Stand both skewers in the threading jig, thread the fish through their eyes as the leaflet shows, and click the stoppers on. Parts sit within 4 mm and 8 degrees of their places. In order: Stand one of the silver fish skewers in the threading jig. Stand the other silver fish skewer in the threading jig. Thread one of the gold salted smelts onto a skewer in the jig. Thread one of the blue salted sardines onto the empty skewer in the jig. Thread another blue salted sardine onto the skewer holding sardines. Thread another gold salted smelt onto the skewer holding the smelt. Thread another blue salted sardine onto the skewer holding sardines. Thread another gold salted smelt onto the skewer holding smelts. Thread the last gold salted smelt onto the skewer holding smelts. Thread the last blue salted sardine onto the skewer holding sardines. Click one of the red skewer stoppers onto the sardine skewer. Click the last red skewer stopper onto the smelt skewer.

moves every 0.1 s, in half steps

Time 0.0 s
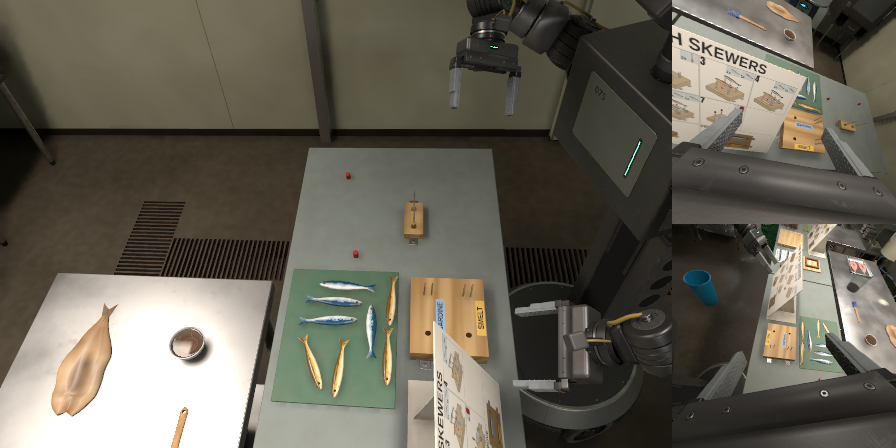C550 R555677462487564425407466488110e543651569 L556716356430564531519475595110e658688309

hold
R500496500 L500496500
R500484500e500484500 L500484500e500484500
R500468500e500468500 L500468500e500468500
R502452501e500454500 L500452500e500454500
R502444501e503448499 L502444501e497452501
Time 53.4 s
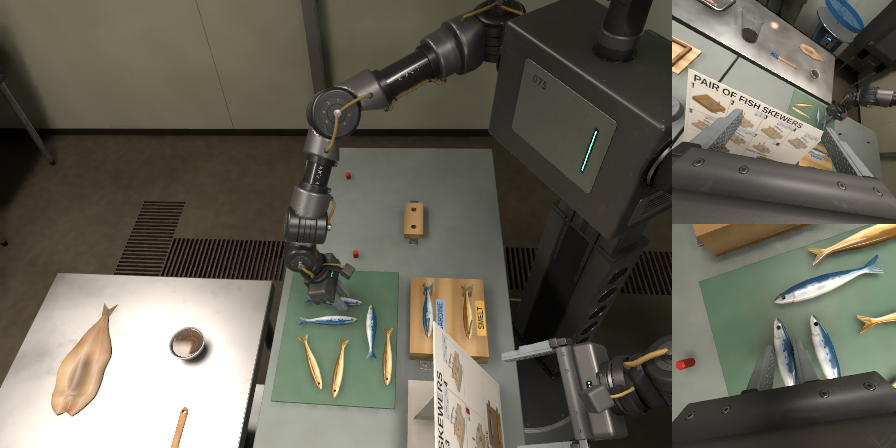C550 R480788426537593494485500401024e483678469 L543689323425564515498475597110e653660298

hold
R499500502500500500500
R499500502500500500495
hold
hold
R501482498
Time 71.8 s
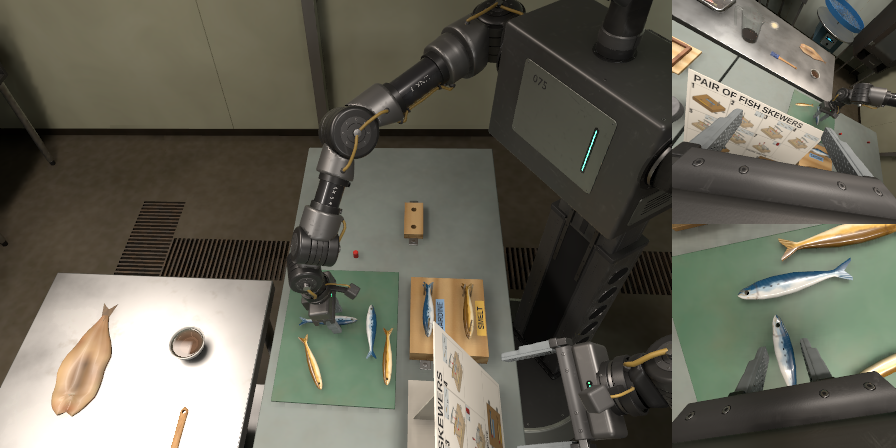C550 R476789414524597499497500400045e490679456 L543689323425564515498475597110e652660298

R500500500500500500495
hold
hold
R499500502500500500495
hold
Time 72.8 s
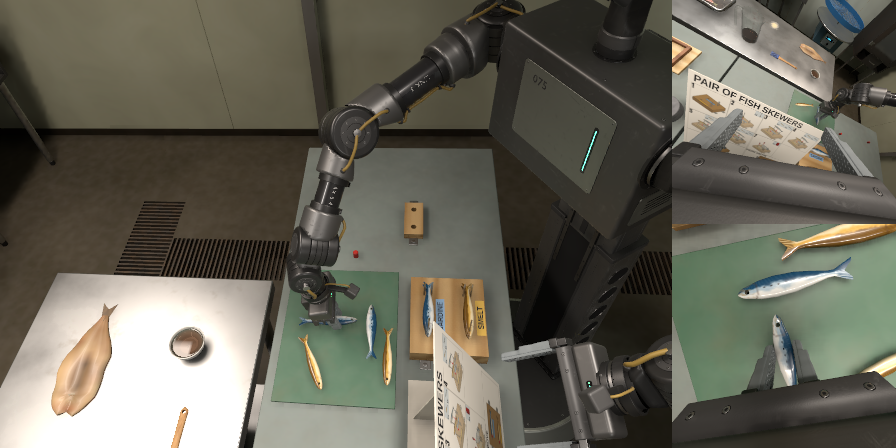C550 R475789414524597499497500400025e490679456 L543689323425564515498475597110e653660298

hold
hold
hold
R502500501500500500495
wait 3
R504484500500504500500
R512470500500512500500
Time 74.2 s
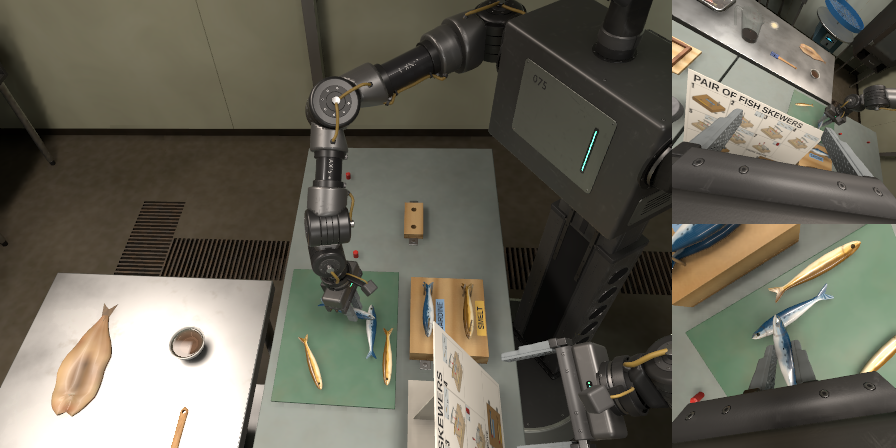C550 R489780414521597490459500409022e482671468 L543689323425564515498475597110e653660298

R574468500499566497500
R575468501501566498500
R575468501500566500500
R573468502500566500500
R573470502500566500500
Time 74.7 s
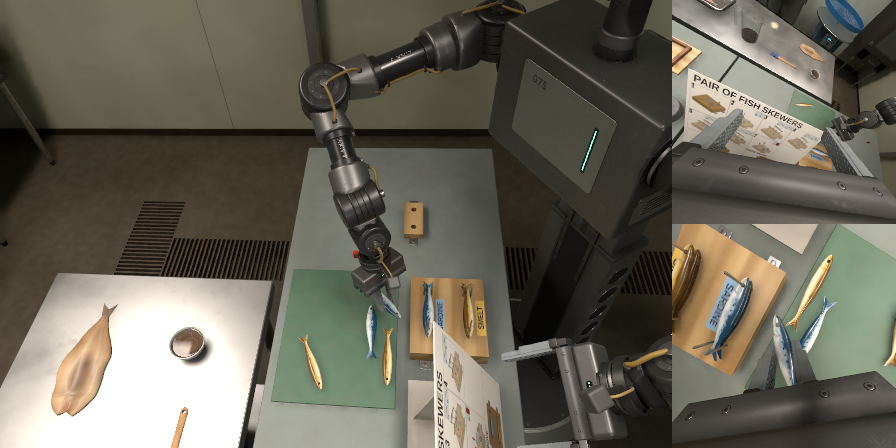C550 R507772414513597480417499445022e479671476 L543689323425564515498475597110e653660298

R573468502501566498500
R573468502501566498500
R571470501500564500500
R565472502500558500500e523488441
R551478502500546500500
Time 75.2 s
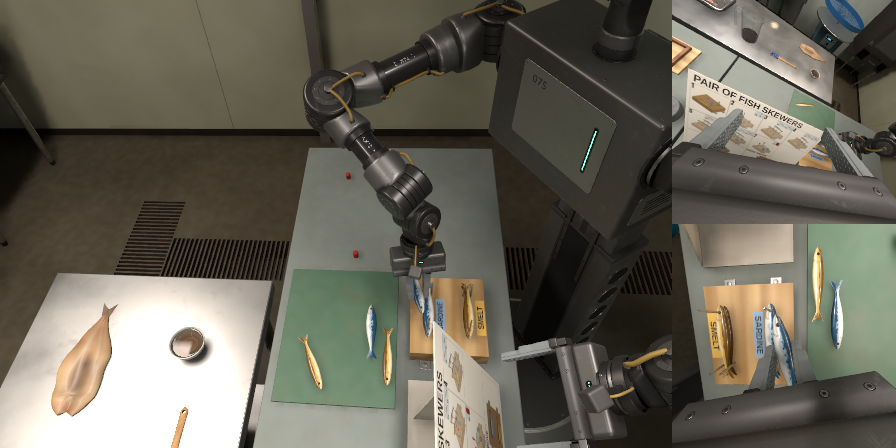C550 R522765414502597476400500491022e482671468 L543689323425564515498475597110e652660298

R534484503500532500500
R518494502500518500500
R506498502
hold
hold
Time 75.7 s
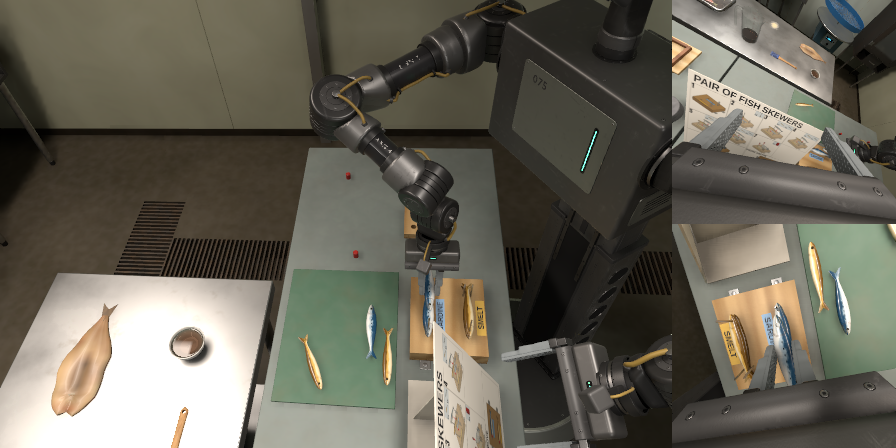C550 R528763414497597476401500510022e484670463 L543689323425564515498475597110e652660298

hold
hold
hold
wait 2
R499502487
R497504475501500498500
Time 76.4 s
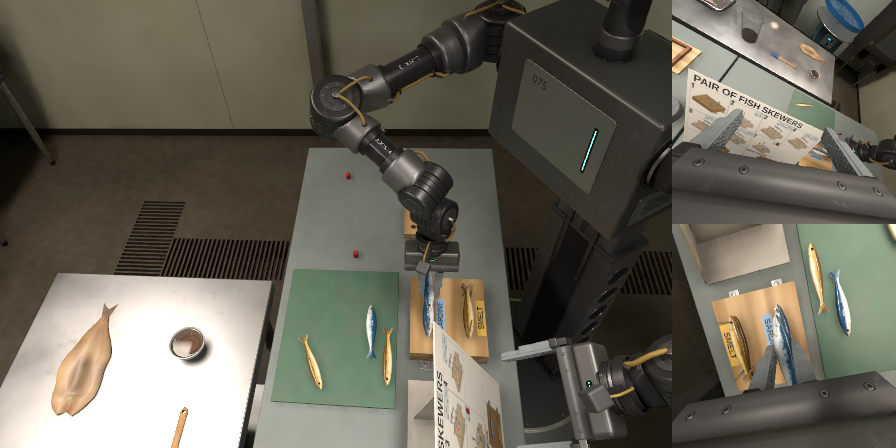C550 R528763413497597476401500510022e484670463 L543689323425564515498475597110e652660298

R499504468
R498504470
R499506483
R499508494
R499512502
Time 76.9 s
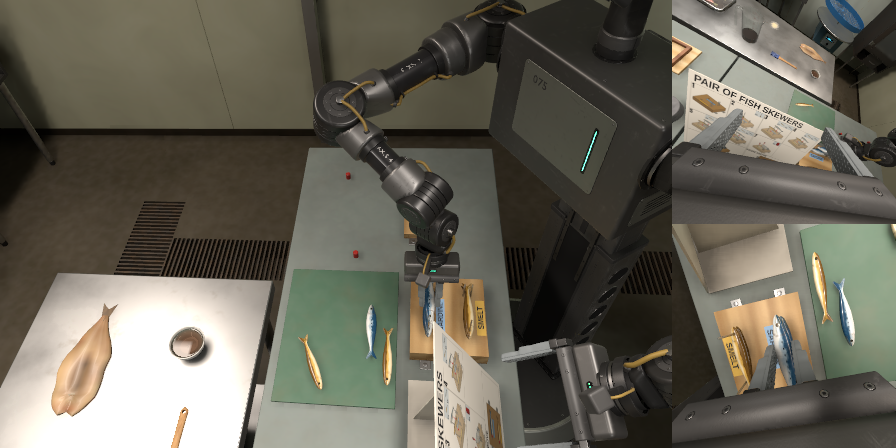C550 R528764408498597476401500510022e486671460 L543689322425564515498475597110e652660298

R499516502
R500522500
R500530500
R500538500
R500540500
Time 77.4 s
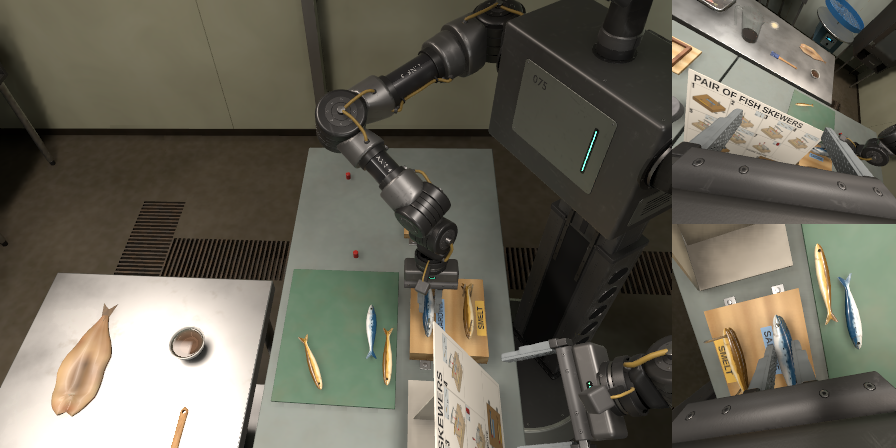C550 R528771408498597476401500510022e487676460 L543689322425564515498475597110e652660298

R499534502
R501524503
hold
R500504500
hold
R500500500
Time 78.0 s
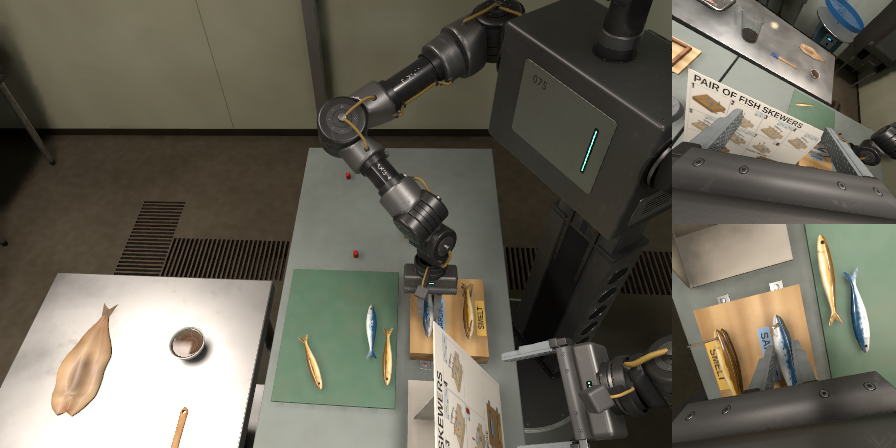C550 R528776408498597476401500510022e487681461 L543689323425564515498475597110e652660298

hold
R502500501500500500515
hold
hold
hold
R497488501500500500505
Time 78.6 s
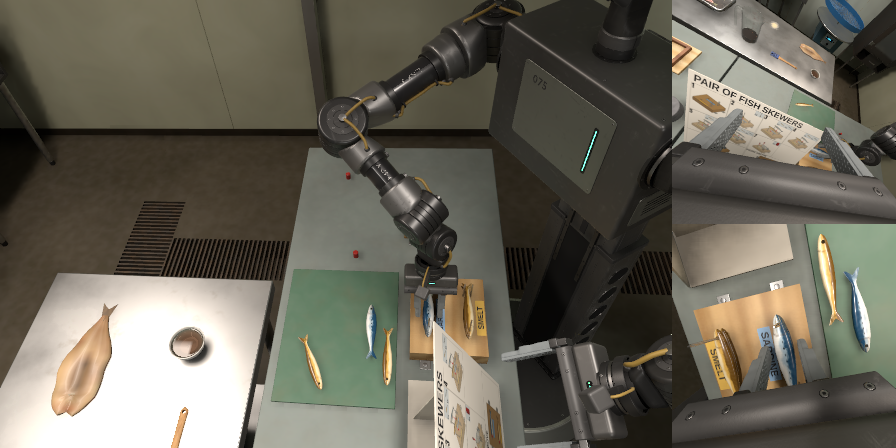C550 R528776408498597476401500510042e487681461 L543689323425564515498475597110e652660298

R493470500
R469464499497496501500
R435478501493490500500e468472553
R404494498487484501500
R391506489486482500500
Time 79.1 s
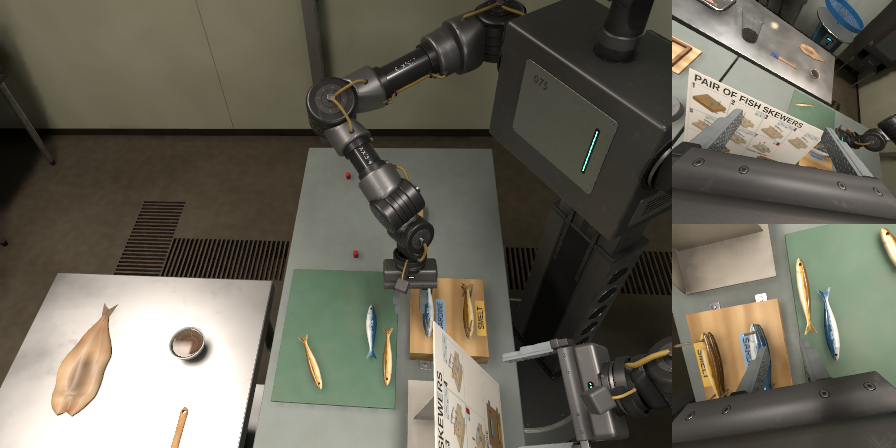C550 R514771408499596471400500503042e482675469 L543689322425564515498475597110e653660298

R388510478484480499500
R391512463484480499500
R396512452484480499500
R398512444484480499500
R402510442482482498500
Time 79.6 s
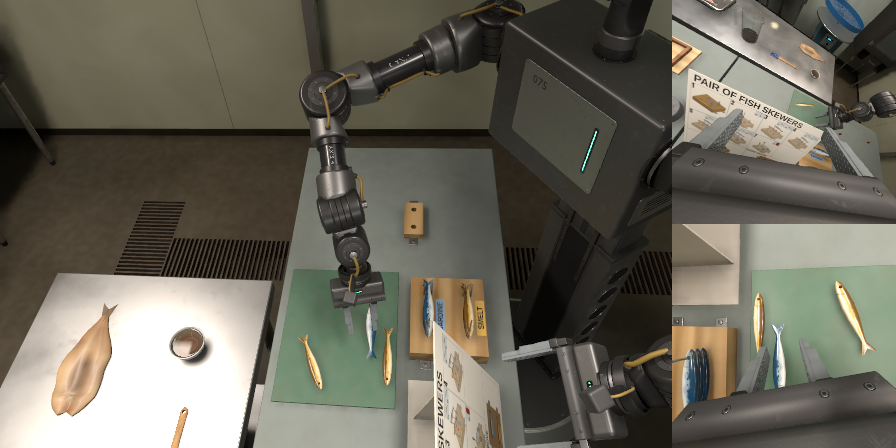C550 R488774398506591459401500486042e479678480 L543689322425564515498475597110e652660298

R403510440482482498500
R405512441483482496500
R406512439485480497500
R420510446487484499500
R442508458489488498500
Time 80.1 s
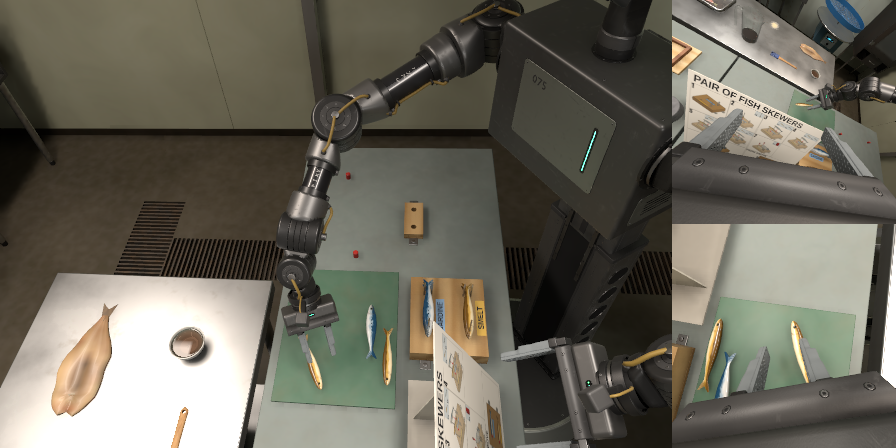C550 R466776384515585450404500471042e484684468 L543689323425564514497475597110e652660298

R466504476494494498500
hold
R497500498
hold
hold
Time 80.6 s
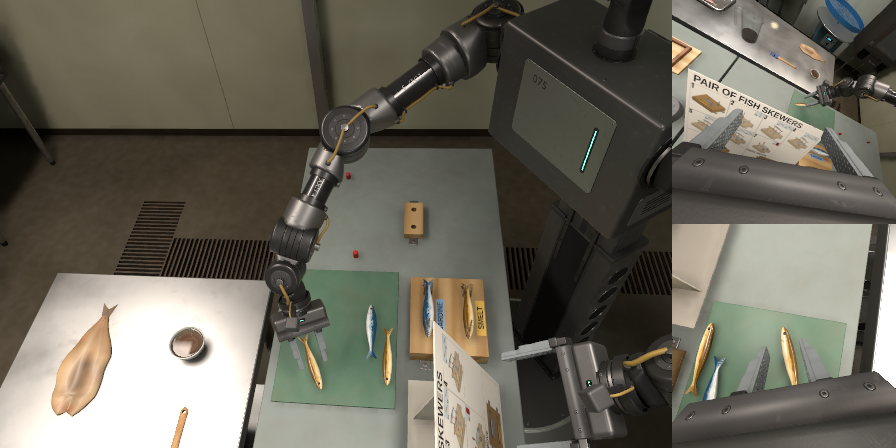C550 R463777382517584448405500469042e488687462 L543689323425564515498475597110e652660298

hold
R498522499
R497546498
R498558499
R498548499
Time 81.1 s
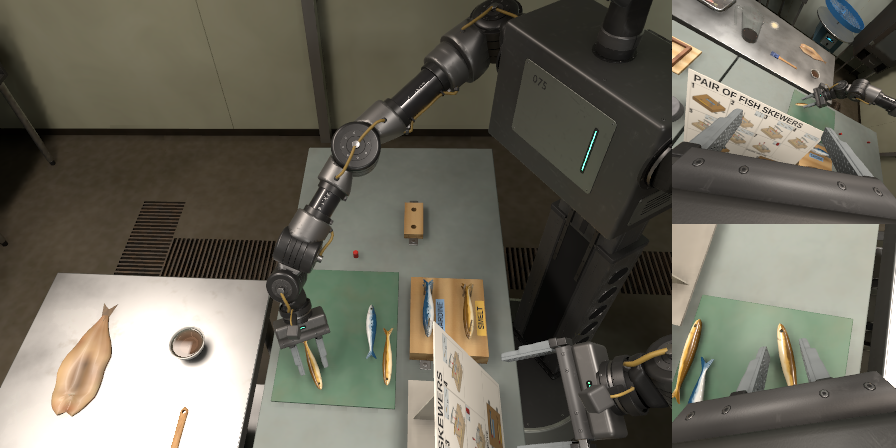C550 R463785382517584449405500469042e493693458 L543689323425564514497475597110e652660298

R500532500499500502500
R500518500
hold
hold
hold
R500500500500500500495
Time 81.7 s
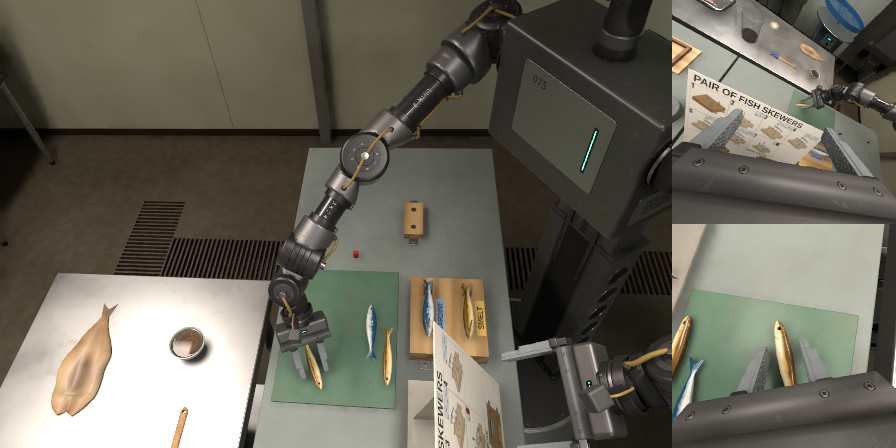C550 R462788382516584448405500469042e497698455 L543689323425564515498475597110e652660298

hold
R502500501500500500495
R502500501500500500495
hold
R500500500500500500495
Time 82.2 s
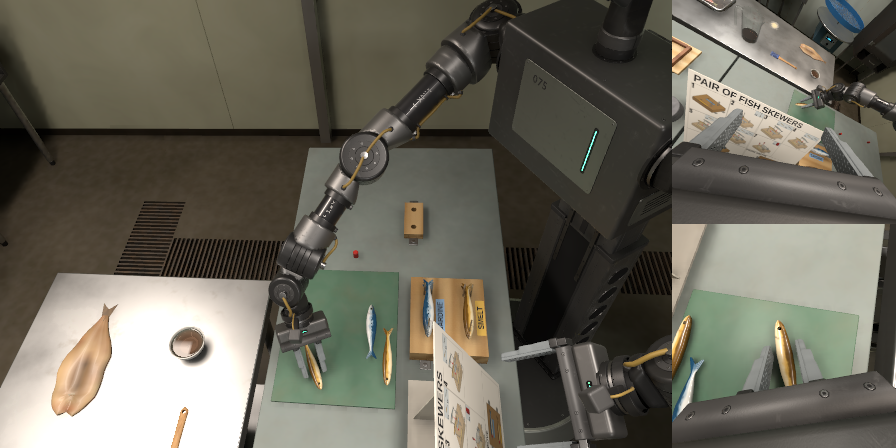C550 R463788382516584448405500469032e497698456 L543689323425564515498475597110e652660298

hold
R500500500500500500495
hold
R500500500500500500495
hold
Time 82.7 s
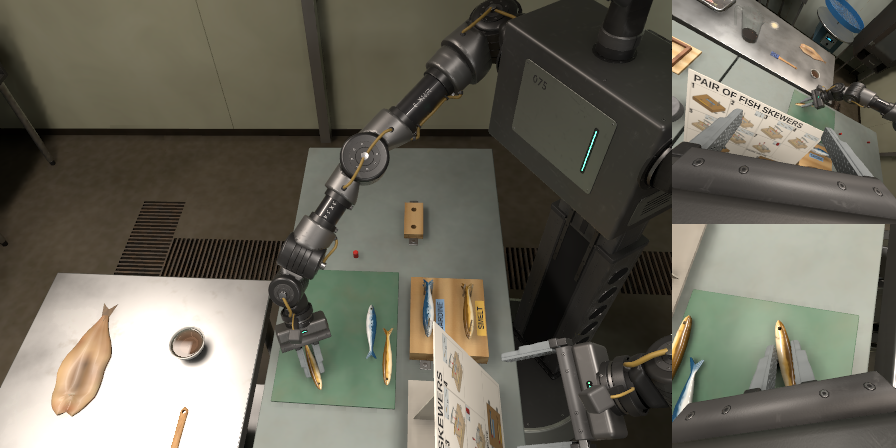C550 R463788382516584448405500469020e497698455 L543689323425564515498475597110e652660298

hold
hold
R500500500500500500495
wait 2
R500478500
R500452500
R501416503
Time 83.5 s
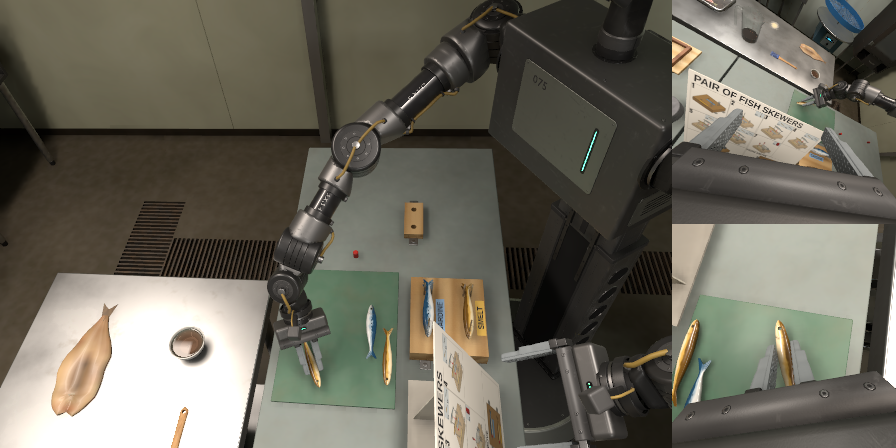C550 R463782381516584448405499469020e493694458 L543689322425564515498475597110e652660298

R512398508
R530390512498504499500
R555400519499506497500
R578426527501510498500e461438575
R597450534501512498500
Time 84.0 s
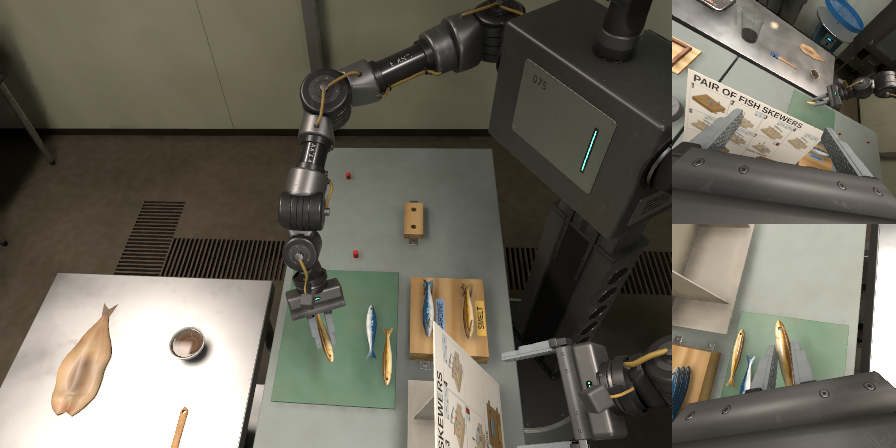C550 R474760385513584447403499475020e480675475 L543689323425564515498475597110e653660298

R608480539501514498500
R613494539499514497500
R614504538499514497500
R614506538500514500500
R614506538500514500500
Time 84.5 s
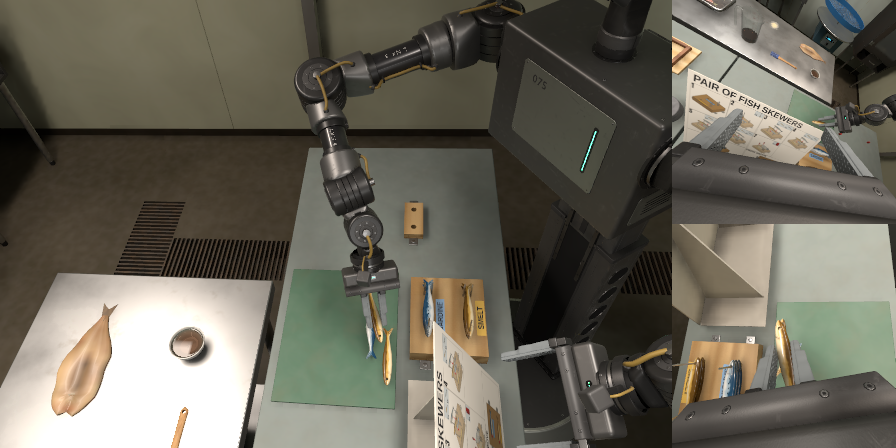C550 R501759395507584446401499487020e477675486 L543689323425564515498475597110e653660298

R614506540500516500500e505520492
R611506538501516498500e508518477
R611506538501514498500e513516461
R614506538500514500500
R613506539500514500500
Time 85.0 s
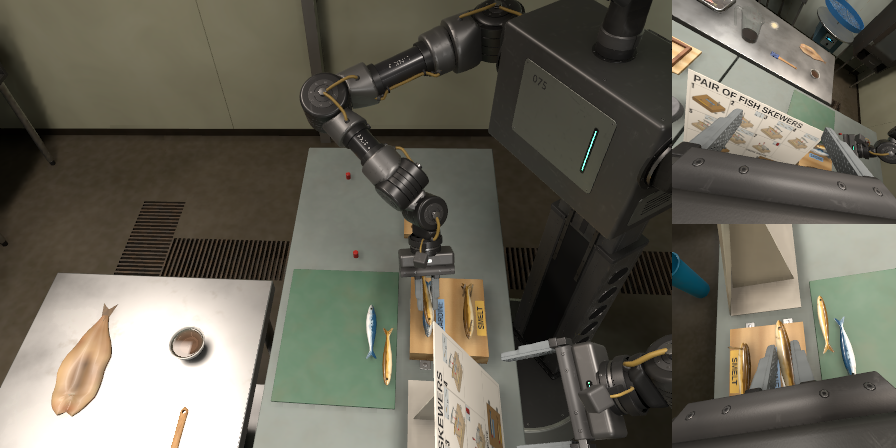C550 R529760404500584445400500500020e479680480 L543689323425564515498475597110e652660298

R613508539500516500500
R605506537500514500500
R586506529502512501500
R561504520502508501500
R531502508e543476426
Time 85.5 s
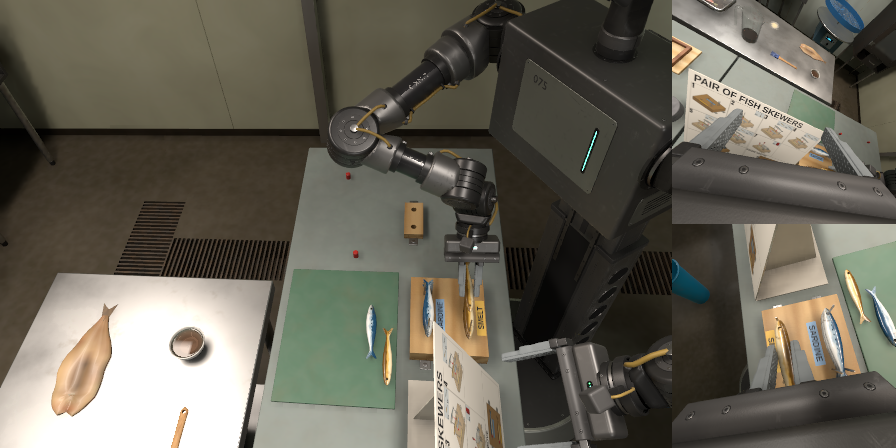C550 R550761411495583445400500510019e492681454 L543689322425564515498475597110e652660298

Re520484465
R499500502
hold
hold
hold
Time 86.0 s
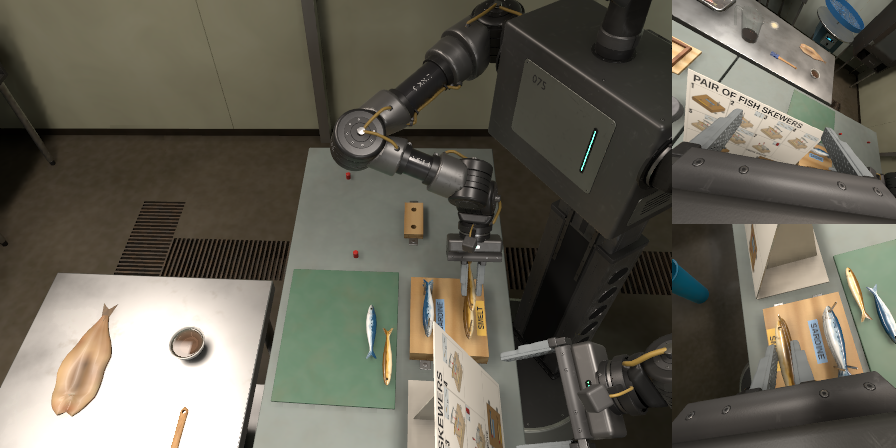C550 R550761411495584446400500510020e494679449 L543689323425564515498475597110e652661298

hold
hold
hold
hold
hold
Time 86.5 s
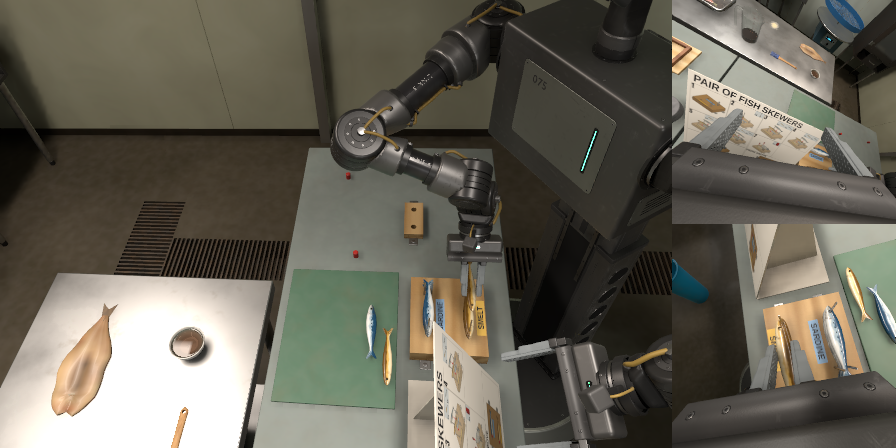C550 R550762411494584446400500510020e494679449 L543689323425564515498475597110e652661298

R499502487
R497504475500502500500
R496506466
R496504469
R497506482
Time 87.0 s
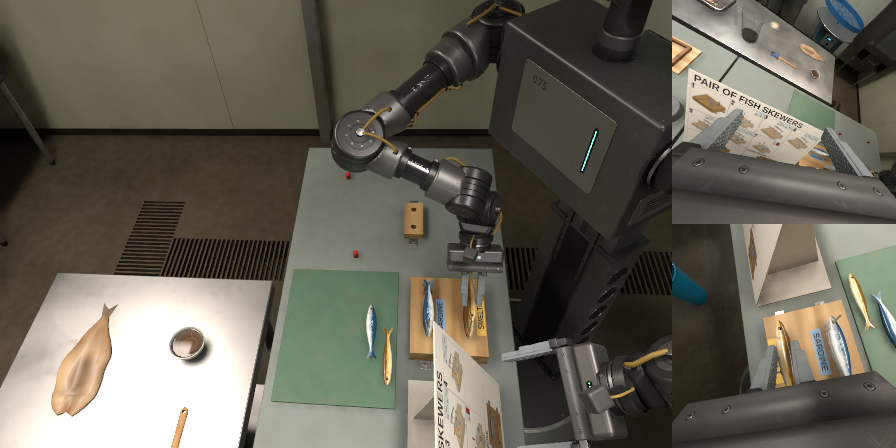C550 R550763405494584446401500511020e494681450 L543689322425564515498475597110e652661298

R499508494
R500512500
R500516500
R499524502
R499530502
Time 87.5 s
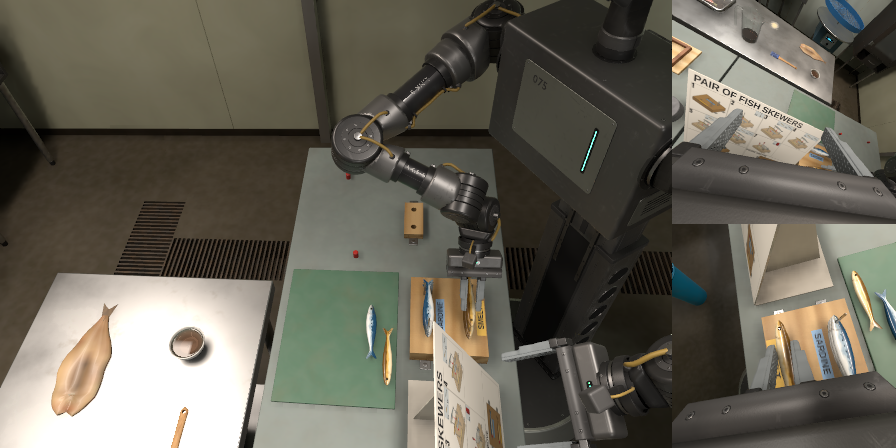C550 R549767405494584446401500511020e493685453 L543689323425564515498475597110e652661298

R499538502
R500538500
R500534500
R502524501
hold
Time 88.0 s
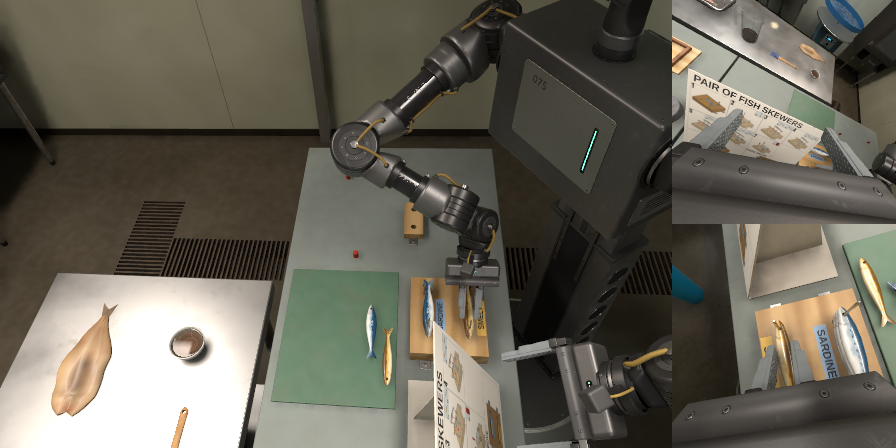C550 R549775405494584446401500511020e493695459 L543689323425564515498475597110e652661298

R502504501
hold
hold
R500500500500500500514
hold
hold
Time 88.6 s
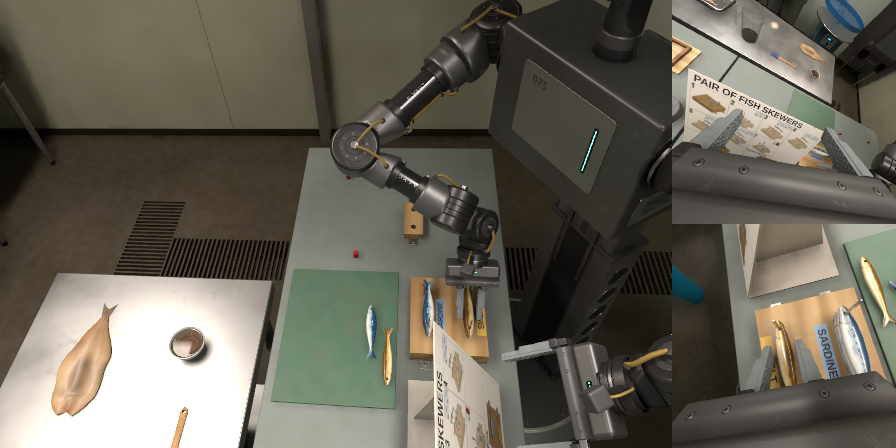C550 R550775405494584446401500511034e493695460 L543689323425564515498475597110e652661298

hold
R500488500
R500468500
R494440491501500498496
R484420478e495408459
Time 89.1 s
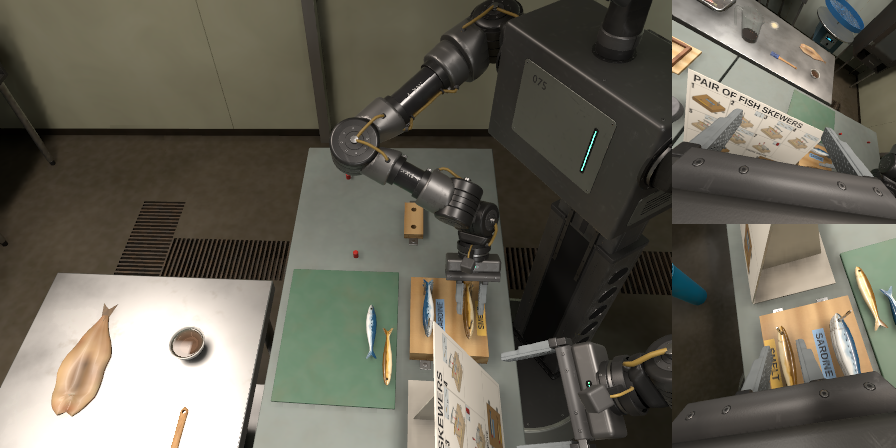C550 R549767404495584446401501511030e493690457 L543689323425564515498475597110e652661298

R463434457
R443476437
R419518434503500499500
R404536443
R394542458500498500500e474516555
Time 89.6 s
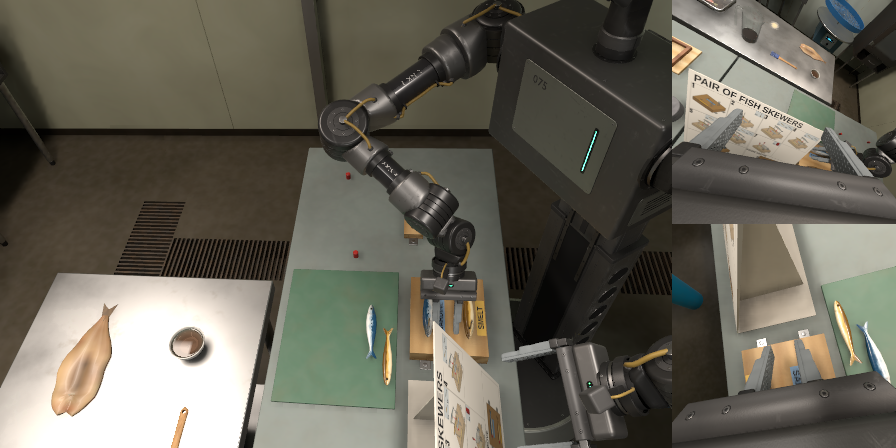C550 R534765391495585447401500511030e488682460 L543689322425564515498475597110e653660298

R393542467500498500500
R391542473500498500500
R393542478500498500500
R402538482500498500500
R422530488
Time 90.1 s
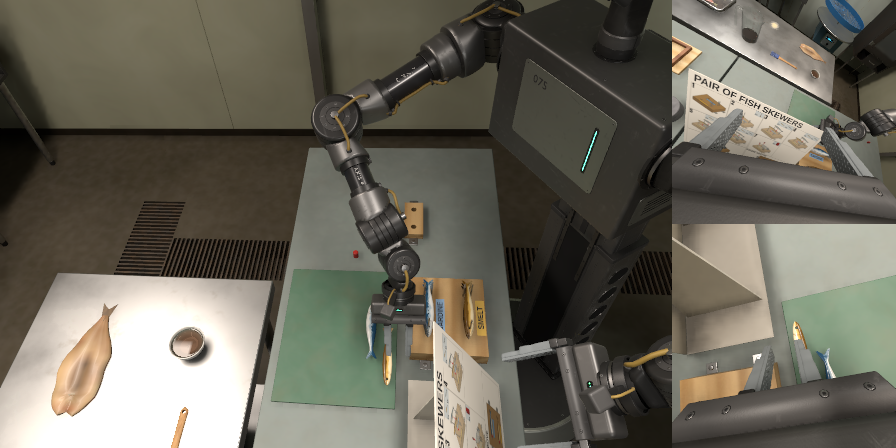C550 R507775384496585448400501509030e484685469 L543689323425564515498475597110e653660298

R454518494
R478508498
hold
hold
hold
hold
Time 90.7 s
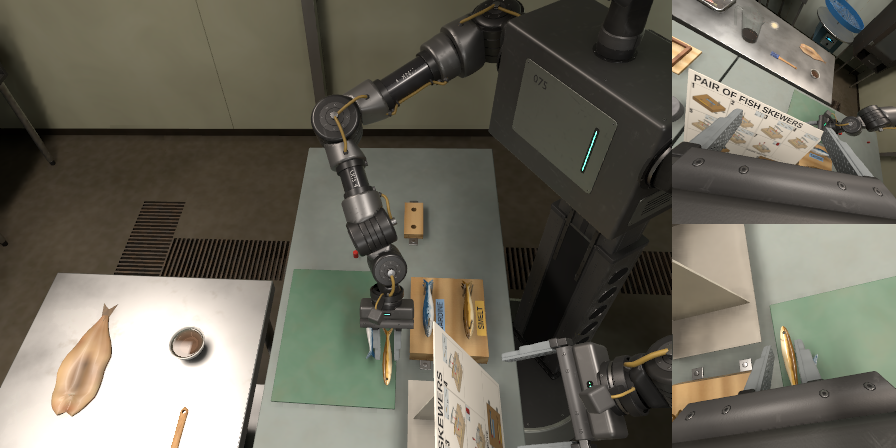C550 R503777384496585448400501509030e484686470 L543689323425564515498475597110e653660298

R500522500502500501500
R501544498
R501554498
R498546499
R500532500
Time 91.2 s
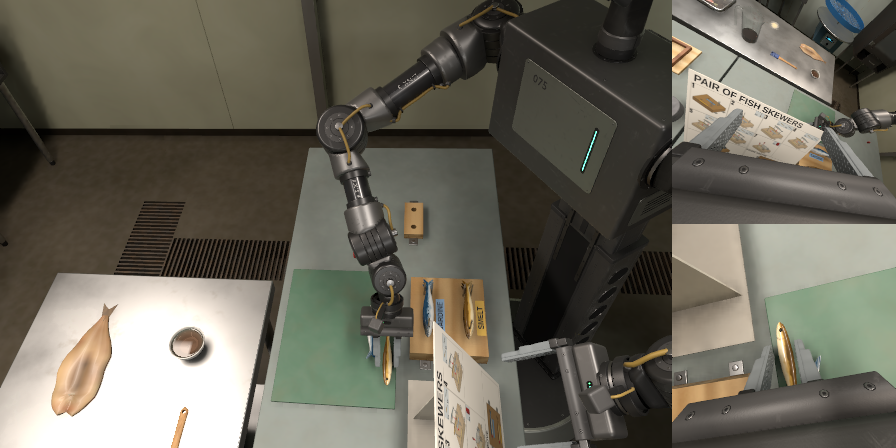C550 R503786383496586449400500509030e487692469 L543689322425564515498475597110e653660298

R502518501
hold
hold
hold
R500500500500500500495
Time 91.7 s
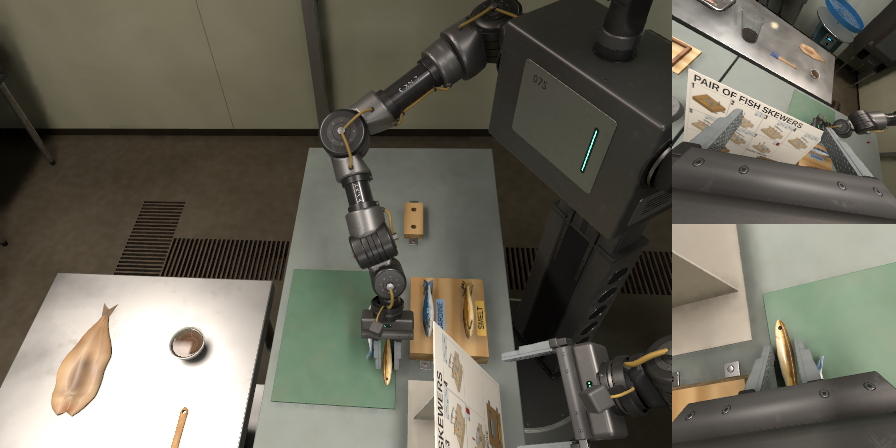C550 R503788383496586448400500509030e487694469 L543689323425564515498475597110e653660298

hold
R500500500500500500495
hold
R500498500500500500495
hold
R500498500500500500495
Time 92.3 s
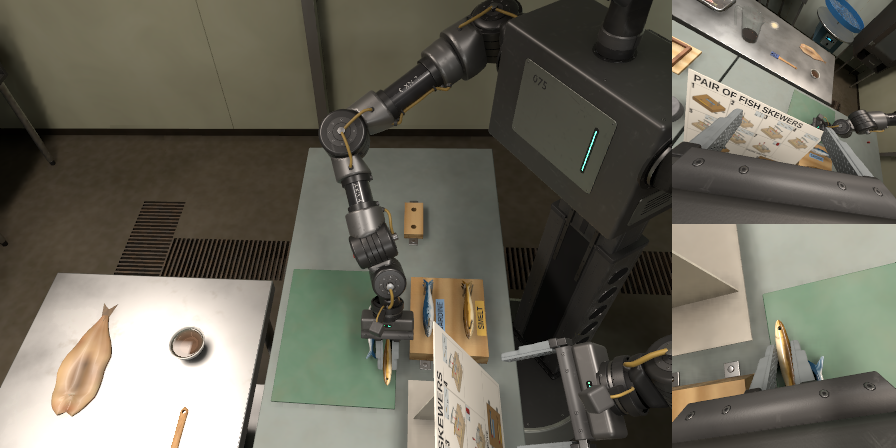C550 R503788383496586449400500509020e487694469 L543689323425564515498475597110e653660298

hold
hold
R500480500
R500456500
R502424501e479442503
R508406505e477428502
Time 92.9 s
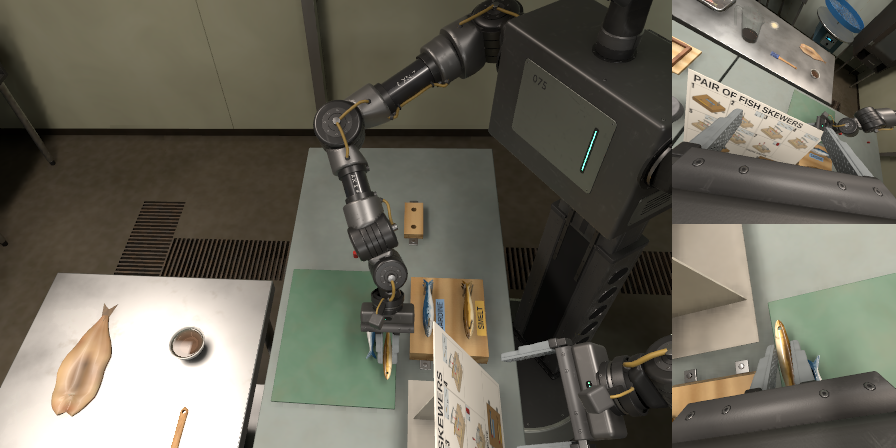C550 R503778383495585448400500509020e485689469 L543689323425564515498475597110e653660298

R524396515
R542402527
R565424539
R583452549
R593480555
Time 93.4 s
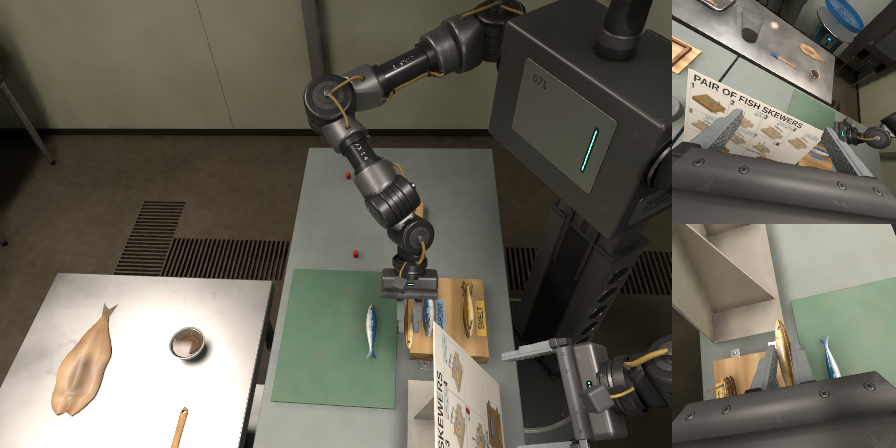C550 R517760391495585448400500509020e481675471 L543689323425564515498475597110e653660298

R598496558500502500500e512504474
R600506559e520510461
R602508559e529516447
R598510558e537514436
R593510555
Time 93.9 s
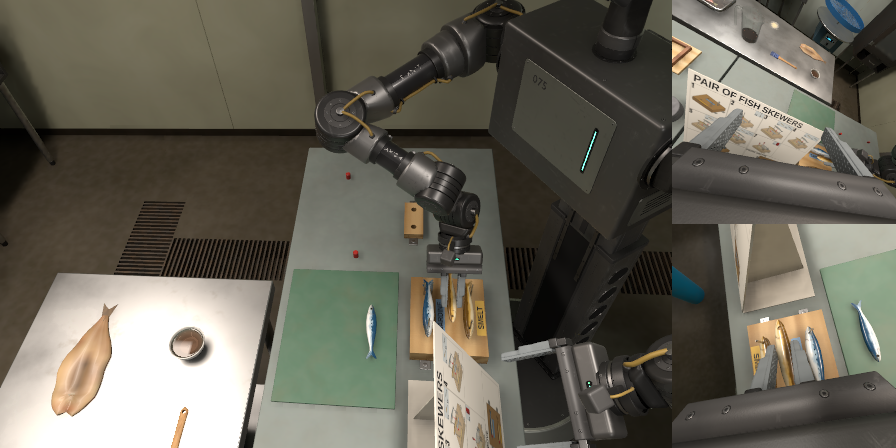C550 R541761406495585448400500510020e486678461 L543689323425564515498475597110e652660298

R573508545
R553506532
R528502516
hold
R499500502500502500500
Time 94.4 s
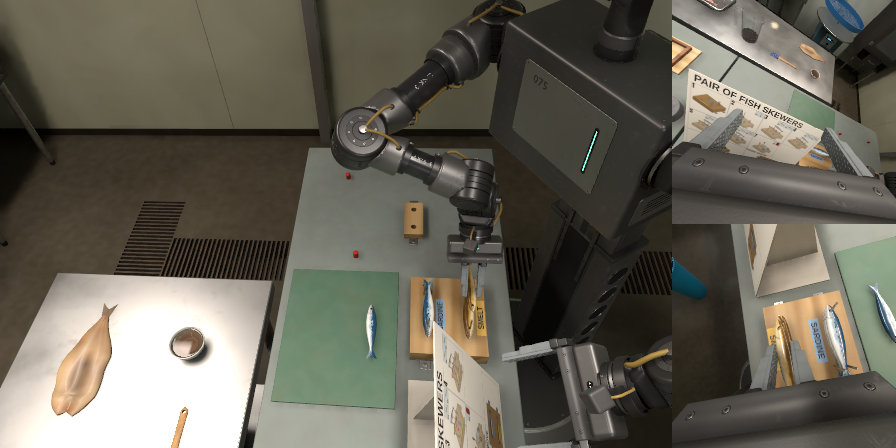C550 R550762411495585448400500510020e495678449 L543689322425564515498475597110e652660298

hold
hold
hold
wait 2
R500500500
hold
